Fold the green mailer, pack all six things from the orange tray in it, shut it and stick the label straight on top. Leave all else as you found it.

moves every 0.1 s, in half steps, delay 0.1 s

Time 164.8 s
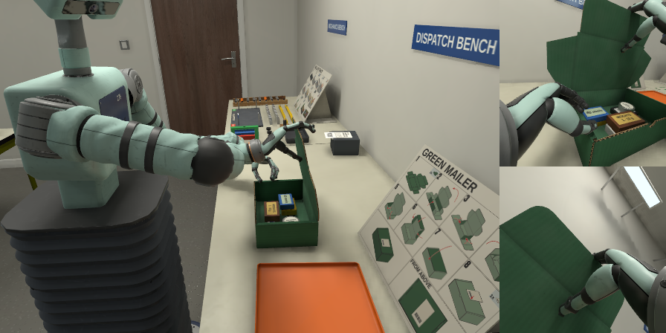C525 R530585469595531500531405500080t513495605i518590603m504583605e476567398 L506627504512556418402520499025t514479605i517442606m504440605e410612565

R450528498499500466500e468572502 L500506500
R496510498499500488500e486532498 Lm499502500
R542490498500500513500e506486495
R562486498499500521500e518464497 Lm499503500
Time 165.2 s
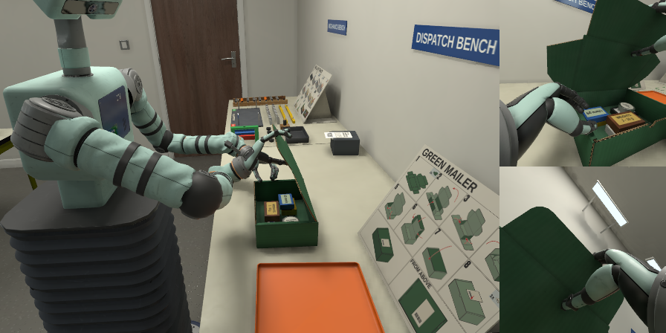C525 R520587469599511501511401500074t513501606i518593602m504582605e471581398 L506627504512556418402520499026t513479605i517442606m504441606e410611565

R559490498500500520500e517462499
R539496498500500513500e510478500
Re502492499
Lt497502499m499503499
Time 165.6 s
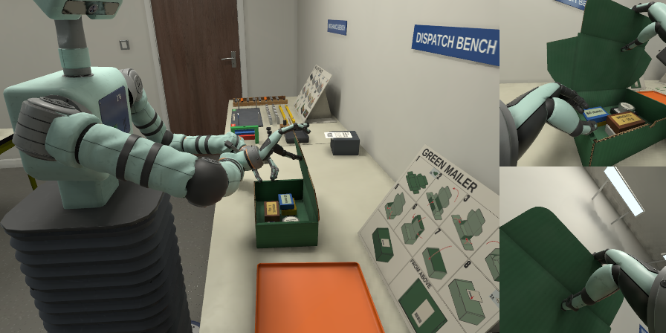C525 R530585469597524501524403500074t513501606i518594602m504582605e474574397 L506627504512556418402520499026t513480605i517442606m504441606e410612565

hold
hold
R510512497
R516520498 Lt497501500
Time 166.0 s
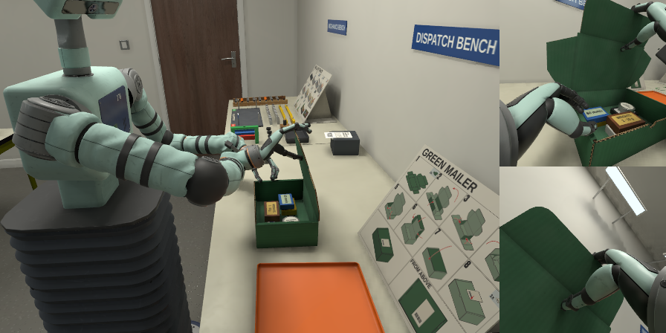C525 R531585469597524501524403500074t513501606i518594602m504582605e474574397 L506627504512556418402520499026t513480604i517442606m504441605e410611565

R516528498
R513534497
R499536496 Lt497502501m499504500
R485530494499500498500 Lm499505500
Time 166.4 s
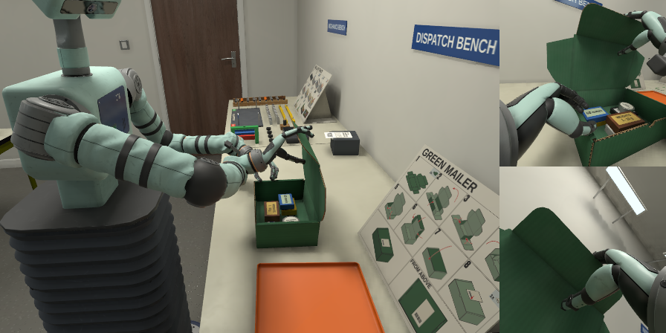C525 R532589469597524501524403500075t513501606i518596601m504582605e474575398 L506627504512556418402520499026t513480604i517442606m503440605e410611565

R481520495
R486510495
Ri499496501 Lt497500500
Lt497500500
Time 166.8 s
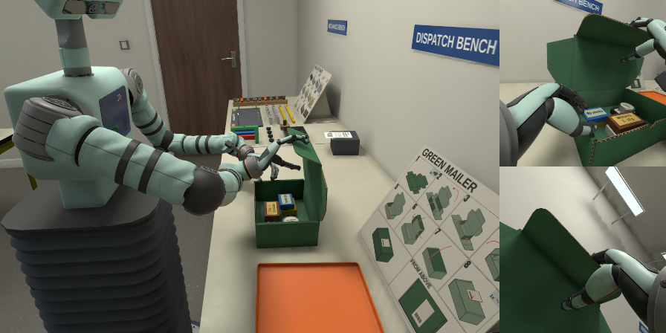C525 R528592468597523501523403500072t513501606i519590604m504582605e472579398 L506627504512556418402520499026t513481605i517442606m504442606e410611565

R502498499 L502498499500500500500
hold
L499500498t497499500m499502499
Lm499500499
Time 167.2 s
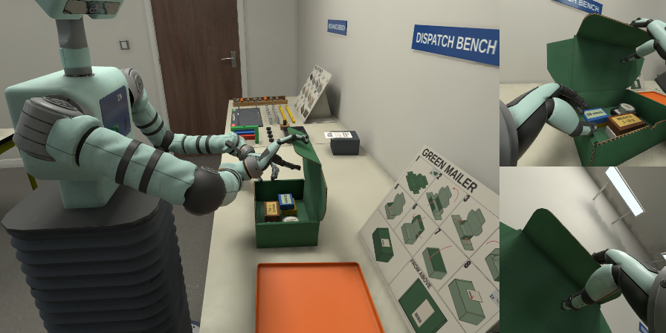C525 R529592468597523501523403501071t513501606i518589604m504582605e472579398 L507626504512556418402521499026t512481605i517442606m503444605e410611565

Lt498498499
R498500497
R491504495 L498506501501500502500t499499499
R479512493500500497500 L497512502502500503500m500501500
R471518492 L496514501m500500501
